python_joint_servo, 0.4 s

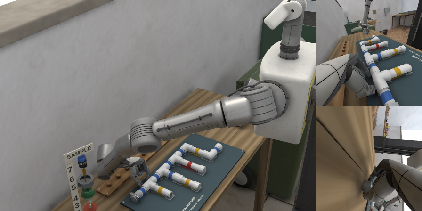R joints 10 74 -75 70 -16 71 -44, 330 -437 17, 52 66 -54, -79 62 0, 16, tips 15 28 134, 16 72 135, 7 47 77, -11 44 68. L joints 67 34 -124 47 -10 65 76, 561 183 32, -40 5 -92, 14 99 0, 17, tips 15 -28 134, 17 -74 135, 7 -47 81, -11 -43 72. Torso joints 922. Base. Camera -135 1336 1245, 40 -75 -52, -89 -45 -4
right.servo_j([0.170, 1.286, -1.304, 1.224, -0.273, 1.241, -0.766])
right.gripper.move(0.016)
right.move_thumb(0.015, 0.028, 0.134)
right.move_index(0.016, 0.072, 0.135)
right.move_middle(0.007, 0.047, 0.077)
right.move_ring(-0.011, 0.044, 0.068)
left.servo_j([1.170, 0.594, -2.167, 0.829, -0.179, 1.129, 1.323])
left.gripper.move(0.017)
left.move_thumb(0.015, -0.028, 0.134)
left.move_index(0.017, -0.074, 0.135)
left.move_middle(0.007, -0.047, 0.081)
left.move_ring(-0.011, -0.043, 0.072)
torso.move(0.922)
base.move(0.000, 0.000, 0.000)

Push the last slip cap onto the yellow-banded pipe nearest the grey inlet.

right.servo_j([0.163, 1.353, -1.282, 1.321, -0.273, 1.215, -0.737])
right.gripper.move(0.001)
right.move_thumb(0.016, 0.044, 0.130)
right.move_index(0.018, 0.057, 0.132)
right.move_middle(0.007, 0.047, 0.072)
right.move_ring(-0.011, 0.045, 0.063)
left.servo_j([1.170, 0.595, -2.167, 0.830, -0.179, 1.129, 1.322])
left.gripper.move(0.014)
left.move_thumb(0.015, -0.031, 0.134)
left.move_index(0.017, -0.072, 0.135)
left.move_middle(0.007, -0.047, 0.080)
left.move_ring(-0.011, -0.043, 0.071)
